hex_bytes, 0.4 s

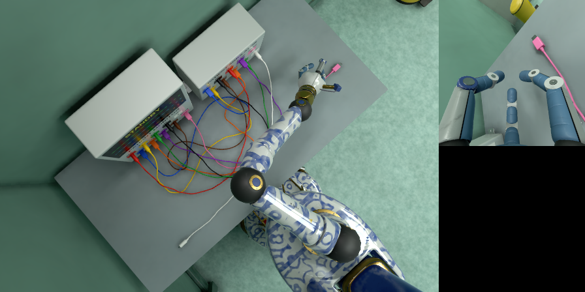R 356 1186 380, 40 54 74, -28 84 -46, 30, tips 0 -23 147, 20 11 146, -20 12 146. Base. Camera 1274, 0 100 8, 100 0 0

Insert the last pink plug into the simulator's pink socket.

99C87C95F794A4898ACA9800800800800800800800800800800800800
